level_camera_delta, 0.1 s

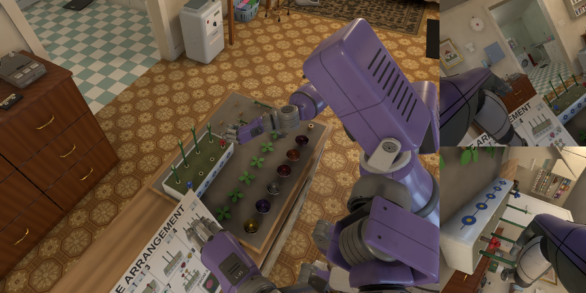R -28 772 679, -80 29 53, -56 -5 -82, 15, tips 15 26 125, 15 67 125, 6 44 71, -10 40 65. L -35 556 191, -23 88 42, 60 47 -65, 96, tips 15 12 123, 21 -106 124, 4 -106 125, -13 -107 122. Base. Camera 909, -5 78 62, 100 7 0

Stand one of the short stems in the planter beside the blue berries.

R522500509491502483501t499500500i500501500m500500502r500500500 L500500500
